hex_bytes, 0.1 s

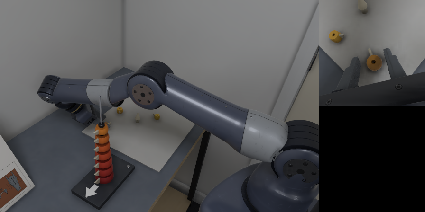R -146 632 729, 61 75 27, 40 1 -92, 44. Base. Camera 661, 5 60 80, 100 -8 0

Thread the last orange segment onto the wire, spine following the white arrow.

7E580181D80080080099F800800800
